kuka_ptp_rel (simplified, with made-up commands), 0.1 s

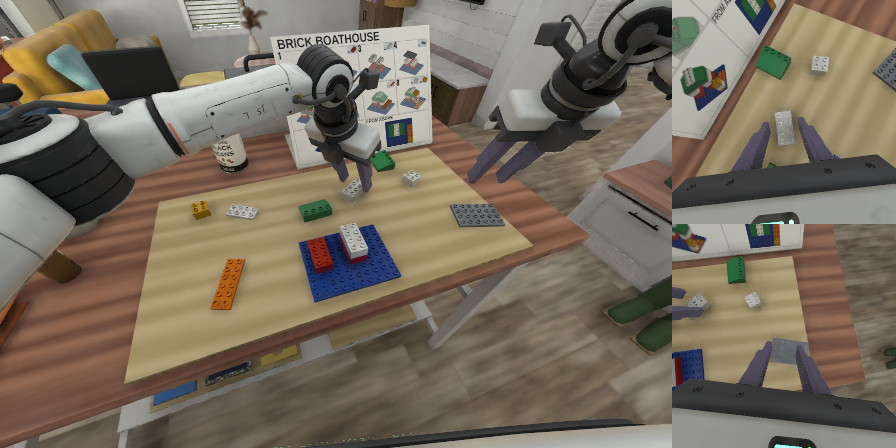R joints 87 63 -67 110 -99 96 47, 500 -320 120, 34 -2 -94, -5 -100 0, 44. L joints 90 3 -85 65 -101 73 23, 593 -86 49, 30 -25 -92, -65 -76 0, 52. Torso joints 366. Base. Camera 148 -6 404, 66 -5 -75, -8 -100 0

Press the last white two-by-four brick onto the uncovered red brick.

L: PTP_REL {A1 -0.34, A2 -0.09, A3 -0.21, A4 -0.21, A5 -0.20, A6 -0.38, A7 -0.08}
